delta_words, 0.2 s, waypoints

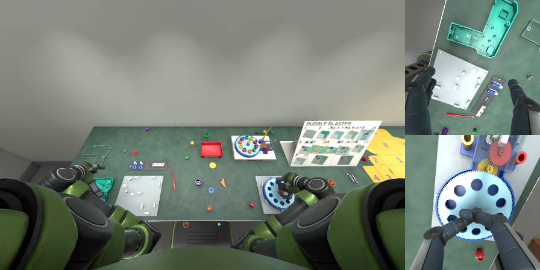R 418 752 181, 1 100 -3, 35 -3 -94, 0, tips 0 -5 139, 12 -13 135, -12 22 147. L -480 652 192, 0 100 1, -34 -1 94, 126, tips 0 75 145, 12 -74 147, -12 -74 147. Base. Head 0 54. Camera 1565, 0 81 58, 100 0 0

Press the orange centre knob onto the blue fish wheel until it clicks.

R right 1 down 3 near 3 tipaway 0 open 2t500494502i500511504m500502500 L right 1 up 1 tipaway 0 B500500500
